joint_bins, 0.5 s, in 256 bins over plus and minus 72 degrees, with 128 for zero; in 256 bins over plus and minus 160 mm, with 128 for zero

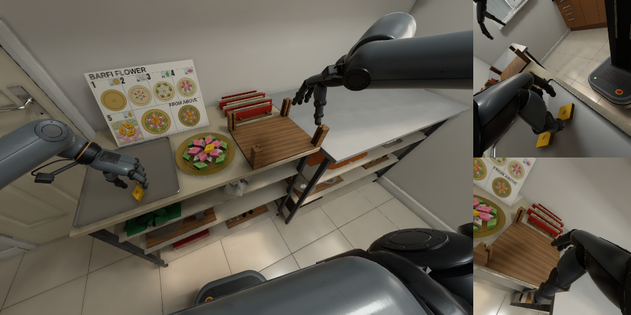R joints 24 134 -18 131 106 -40 39, 497 -346 230, 0 0 -100, 100 0 0, 96, tips 17 -13 122, 29 106 123, 6 107 125, -18 107 121. L joints 38 79 -35 113 118 -75 -63, 480 232 57, 0 0 -100, 16 99 0, 32, tips 17 -13 123, 27 -80 125, 6 -44 75, -13 -40 66. Torso joints 586. Camera 126 -19 499, 65 -17 -74, -25 -97 0

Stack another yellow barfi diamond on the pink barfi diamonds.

128 128 128 129 128 129 129 255 128 128 128 128 128 128 128 128 128 128 128 128 126 129 127 128 128 130 126 86 128 128 128 128 128 128 128 128 128 128 128 128 130
